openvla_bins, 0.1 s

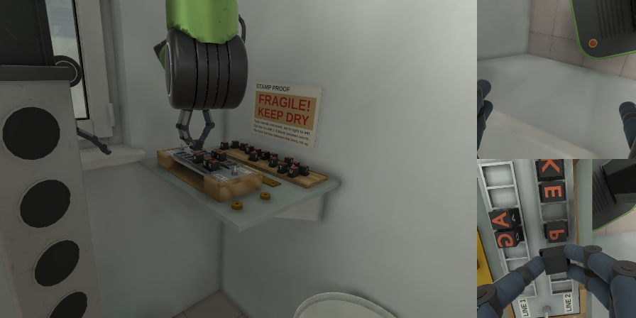R -122 -55 776, -8 96 28, -75 13 -65, 19, tips 0 -19 145, 12 16 147, -12 17 147. L -430 10 735, 19 82 53, -67 51 -54, 126, tips 0 75 145, 12 -74 147, -12 -74 147. Base. Camera 309, 4 -95 -31

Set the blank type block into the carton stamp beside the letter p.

128 128 128 128 128 128 8 128 128 128 128 128 128 128 128 128 128 128 128 128 128 128 255 128 128 128 128 128 128 128 128 128 128 128 128
